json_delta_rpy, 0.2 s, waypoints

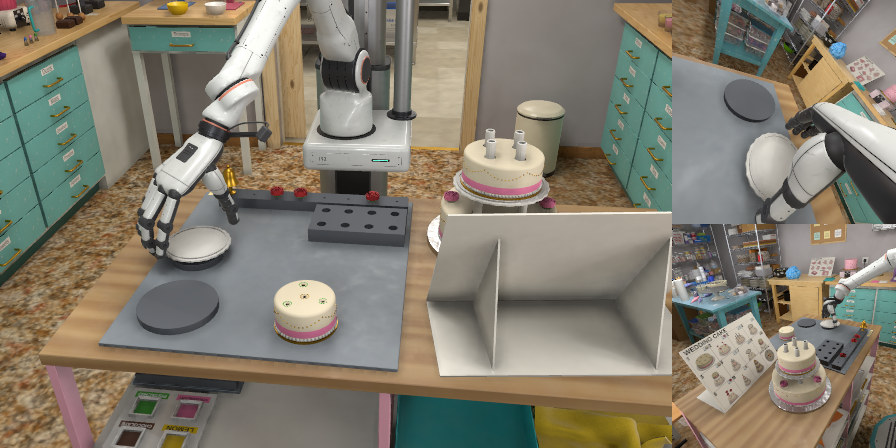R 724 -232 59, 0 0 -100, 76 -64 0, 136, tips 21 -20 173, 30 154 174, 6 154 175, -17 155 170, -40 152 142. Base. Camera 1763 181 694, -86 -11 -50, -12 99 -2

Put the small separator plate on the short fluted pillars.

{"arm": {"position": {"x": 0.2, "y": 0.5, "z": -5.0}, "rotation": {"roll": 0.0, "pitch": -0.1, "yaw": 0.0}, "thumb": {"thumb_x": 0.1, "thumb_y": 0.0, "thumb_z": 0.0}, "middle": {"middle_x": 0.0, "middle_y": 0.2, "middle_z": 0.0}}, "base": {"forward": -0.1, "left": 0.0, "turn_left": 0.0}}
